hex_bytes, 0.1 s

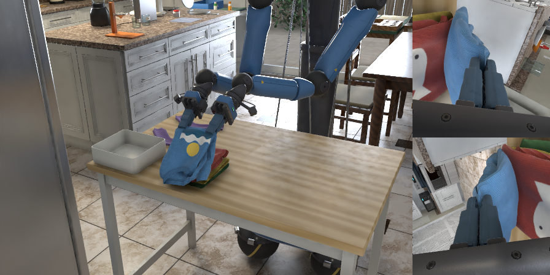R -95 561 1342, -36 50 -79, 25 86 44, 6. L -2 561 1287, -51 51 -70, -25 -86 -44, 7. Base. Camera 1505, -1 41 91, 100 3 0

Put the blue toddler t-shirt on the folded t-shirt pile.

80180A7F7800800800ED67FD7F57FA800800800EC0800800800
